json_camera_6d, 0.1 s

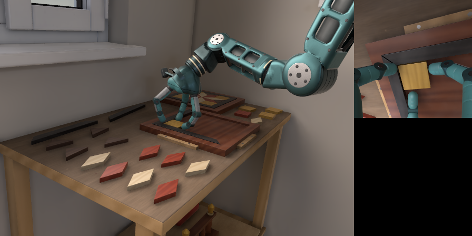R -5 10 891, -25 93 27, 93 16 32, 59, tips 0 -38 145, 33 19 145, -32 19 145. Base. Camera 308, 8 -95 -30
{"arm": {"position": [-0.005, 0.010, 0.891], "rotation": [-0.252, -0.331, 0.910, 0.934, 0.164, 0.318], "gripper": 0.059, "thumb": [0.000, -0.038, 0.145], "index": [0.033, 0.019, 0.145], "middle": [-0.032, 0.019, 0.145]}, "base": [0.000, 0.000, 0.000]}

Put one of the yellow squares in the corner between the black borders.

{"arm": {"position": [-0.012, 0.011, 0.889], "rotation": [-0.252, -0.331, 0.910, 0.934, 0.164, 0.318], "gripper": 0.060, "thumb": [0.000, -0.039, 0.145], "index": [0.033, 0.019, 0.145], "middle": [-0.033, 0.019, 0.145]}, "base": [0.000, 0.000, 0.000]}
